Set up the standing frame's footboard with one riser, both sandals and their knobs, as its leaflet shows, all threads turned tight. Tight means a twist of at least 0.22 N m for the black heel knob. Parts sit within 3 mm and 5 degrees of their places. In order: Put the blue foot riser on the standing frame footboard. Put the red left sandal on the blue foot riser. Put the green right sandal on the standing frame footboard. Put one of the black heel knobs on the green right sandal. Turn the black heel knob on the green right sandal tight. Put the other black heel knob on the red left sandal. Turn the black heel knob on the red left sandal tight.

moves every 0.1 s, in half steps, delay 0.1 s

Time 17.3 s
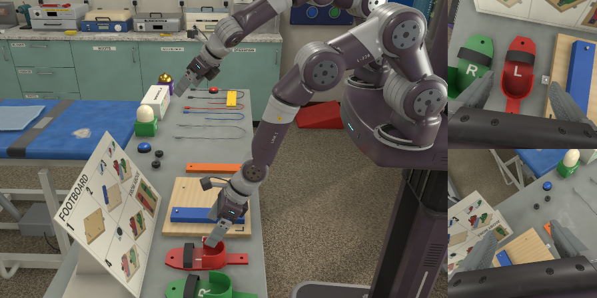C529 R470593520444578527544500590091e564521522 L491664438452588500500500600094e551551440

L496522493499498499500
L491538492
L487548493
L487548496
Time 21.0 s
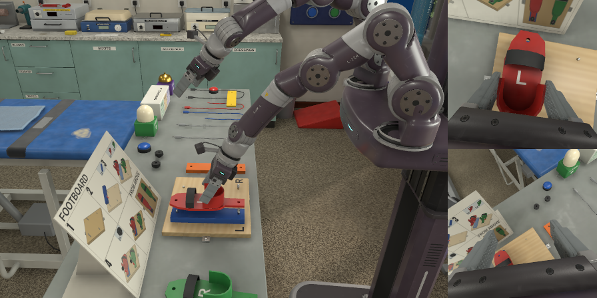C529 R470594520444578527544500590091e565521522 L485663477453588501503500600073e558561461

hold
hold
L501498499
L501500496
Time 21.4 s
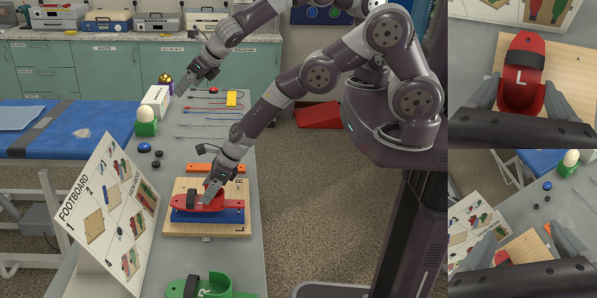C529 R470594520444578527544500590091e565521522 L486663477453588501503500600073e558561461

L500502492499498499500
L501504493
L503506497
L503508500
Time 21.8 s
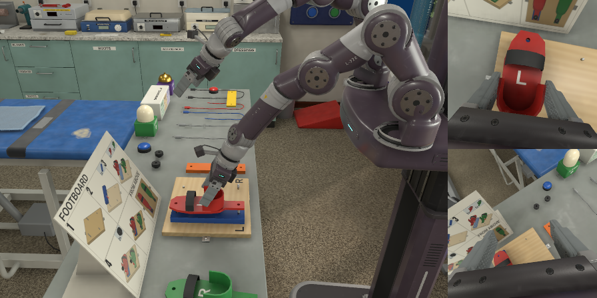C529 R470594520444578527544500590091e565521522 L485664476453588500502501600073e557562461

L503510500
L503510500
L503510500
L503510500
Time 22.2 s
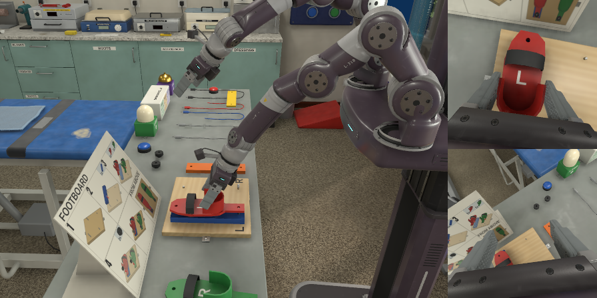C529 R470594520444578527544500590091e565521522 L485667476453588500502501600073e557564461

L501508501
L503508500
L503508500
L503508500
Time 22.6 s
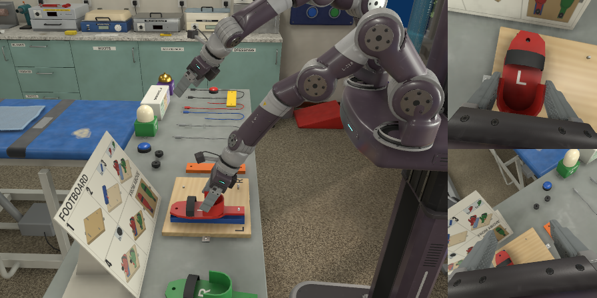C529 R470594520444578527544500590091e565521522 L485669476453588500502501600073e557566461

L503508500
L503506500
hold
hold
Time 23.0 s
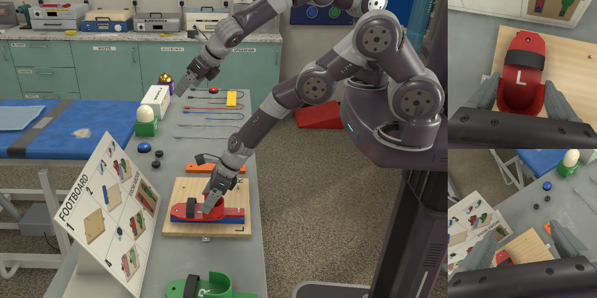C529 R470594520444578527544500590091e565521522 L485670476453588501502500600073e556567461

hold
L501498501500500500500
hold
hold
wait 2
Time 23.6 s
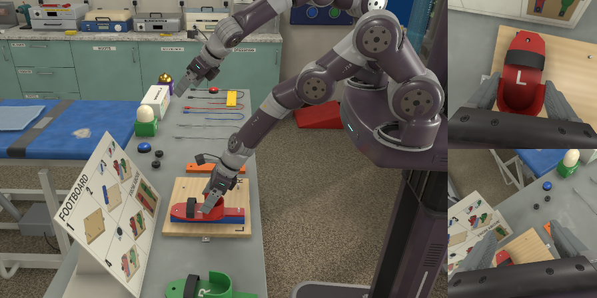C529 R470594520444578527544500590091e564521522 L485670476453588501502500600073e556567461

L501498499500500500517
hold
L503498500
hold
L506490500
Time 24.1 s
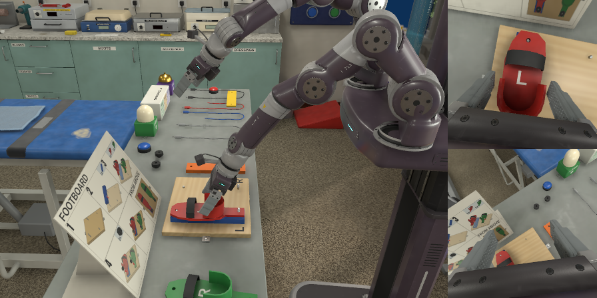C529 R470594520444578527544500590091e565521522 L485670476453588501502500600090e556567461

L511476500499500501500
L517456500
L521436498
L523430475500504500500
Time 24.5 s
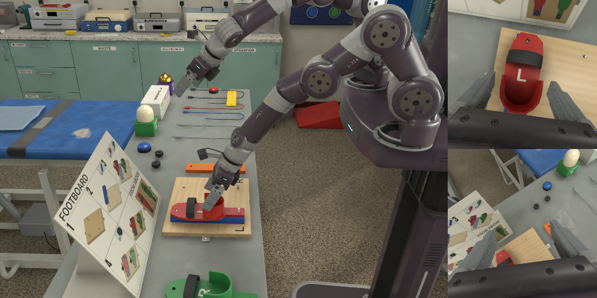C529 R470594520444578527544500590091e565521522 L488662476452588501502501600090e560560460

L521438440500506497500
L519454405501510499500
L517472381501514501500
L520486369500516506503
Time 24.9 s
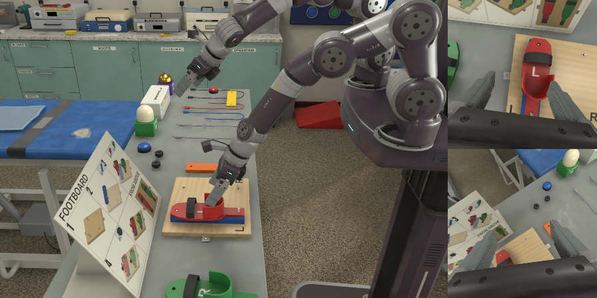C529 R470594520444578527544500590091e564521522 L492652459452588505510500600090e561546450

L521494368500516508500
L521500368500512508500
L522506369500510508500
L523514372500506508500
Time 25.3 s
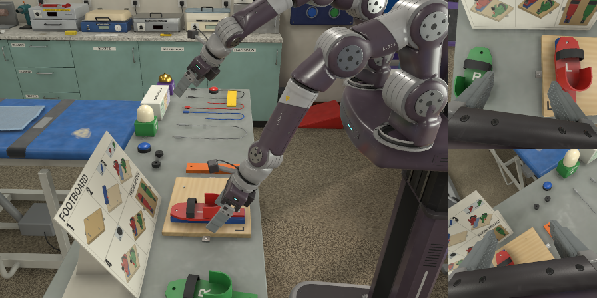C529 R470594520444578527544500590091e564521522 L495652435449585510519500598093e560543438

L521522376500502508500
L513528391500498506500
Re499500499 L506536412499494504500e503546450
L497536442497492503500
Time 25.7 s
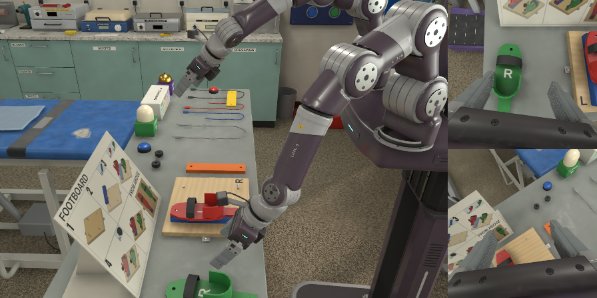C529 R470594520444578527544500590091e564521522 L498658409444582512520499598093e560550419

R503498503500502500500 L494534475
L491522495
L496510502
hold
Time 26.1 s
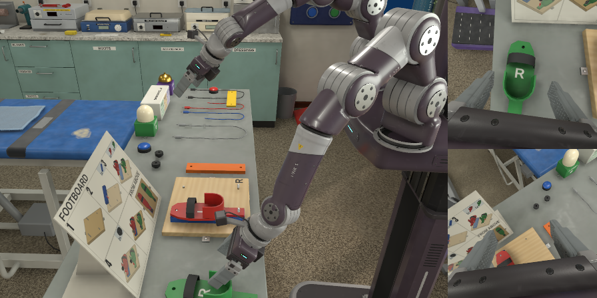C529 R470594520444578528545500589091e564521522 L497664406444582510517500598093e559556417

hold
hold
Re494490497 L499510501500498500500
L493524502501496501500
L484538502
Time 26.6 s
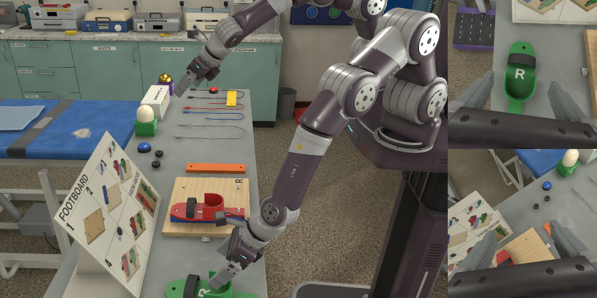C529 R470593520444578528545500589091e564519522 L496665406444582509516500599093e559558417

L482546502500498500500
L483544503
L486538503
L490528504
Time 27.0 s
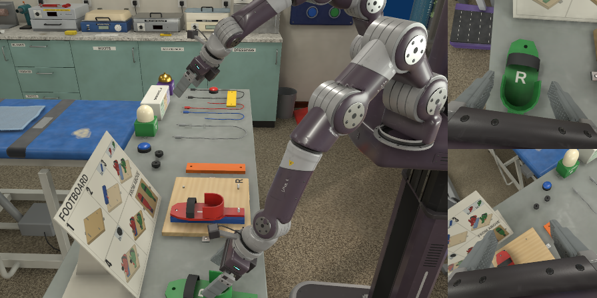C529 R470594520444578528545500589091e564520522 L492675406444582509515500599093e555568417

L493520504
L496510502
L499502501500500500460
L501498501500500500460
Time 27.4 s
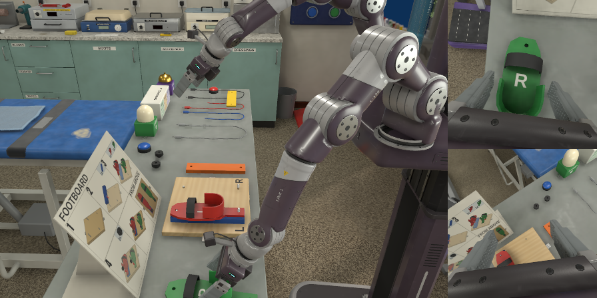C529 R470594520444578528545500589091e564520522 L490679406443582509515500599093e554571417

L503496503500500500460
L504496501500498500490
L501496501499500501490
L501496501499500501490
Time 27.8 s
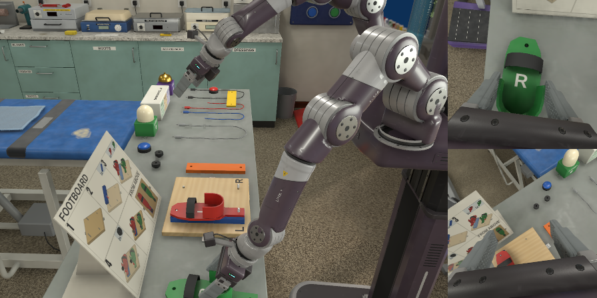C529 R470594520444578528545500589091e564520522 L491679406443582509514500599073e554571417

hold
hold
hold
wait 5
L501480501
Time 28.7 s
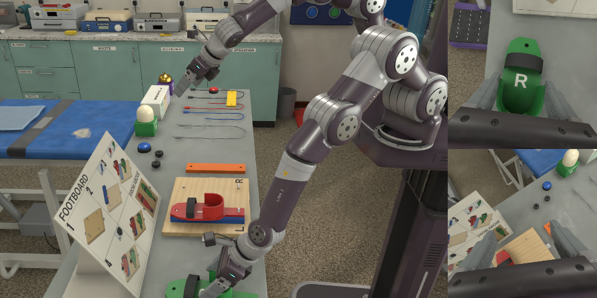C529 R470594520444578528545500589091e564520522 L491679406443582508515500599073e555571417

L500460503
L497440506
L493430516500502503500
L500438544500508500500
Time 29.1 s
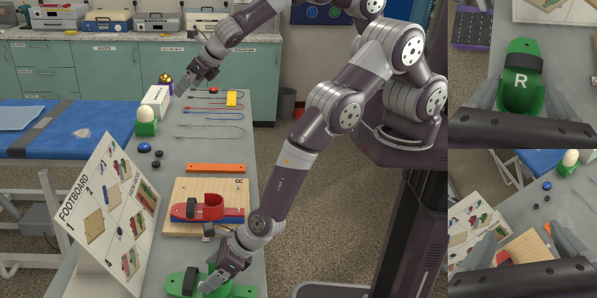C529 R470594520444578528545500589091e564520522 L490669407443581508515500599073e555562419

L507454576501512496500
L507468606503514494500
L499474623503516497500
L493476632501516499500
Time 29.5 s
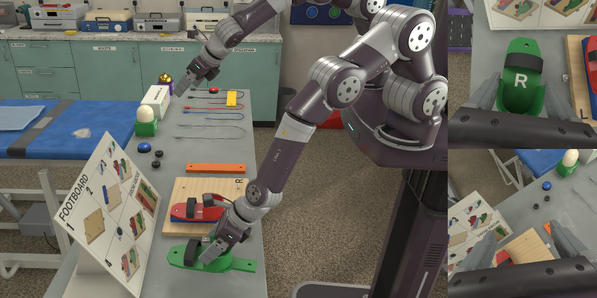C529 R470594520444578528545500589091e564520522 L490661426446583514524499597073e556554429

L490470632501512499500
L489458628
L486448622500500500500
L486450622500498500500
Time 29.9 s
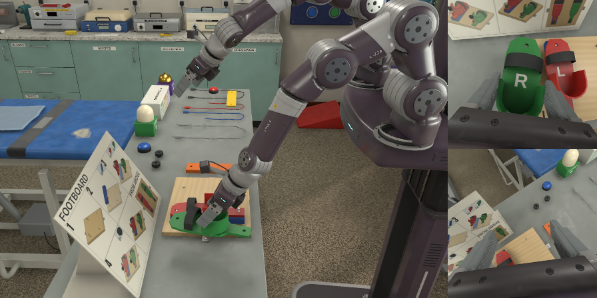C529 R470594520444578528545500589091e564520522 L487654452447584516528499596073e557548443

L489458625500496500500
L494474627500494500500
L502488629501492499500
L509504630501490499500
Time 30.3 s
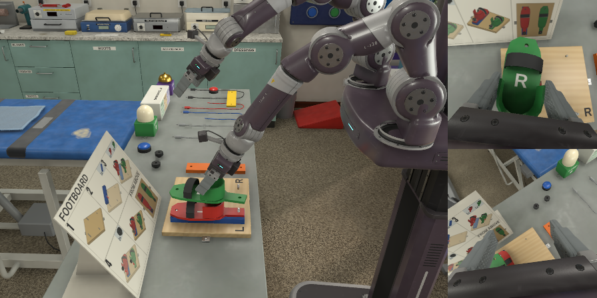C529 R470594520444578528545500589091e564520522 L486649478448584513523499597073e560548458

L510512626501486499500
L508526619499480501500
L503534610497474503500
Re497500500 L497530596499478507500e497566567
